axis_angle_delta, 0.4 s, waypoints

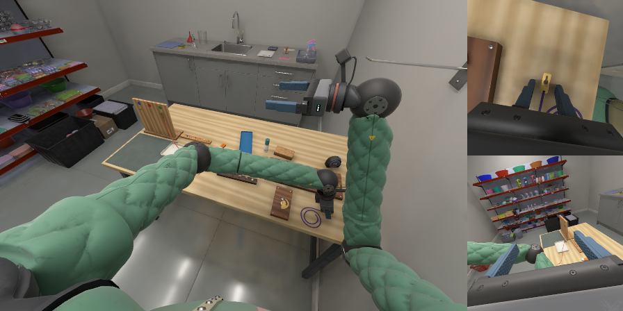R 601 -36 538, 30 94 -15, 95 -30 1, 110. L 586 -349 15, -9 -37 -92, -97 23 0, 40. Camera 143 10 754, 70 11 -71, 16 -99 0

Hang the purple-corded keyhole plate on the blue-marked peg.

right position: 0.0 0.0 0.0; rotation: -0.80 -0.60 -0.06 0.1
left position: 0.0 0.0 -0.6; rotation: 0.99 -0.07 -0.09 0.1; gripper: 0.1
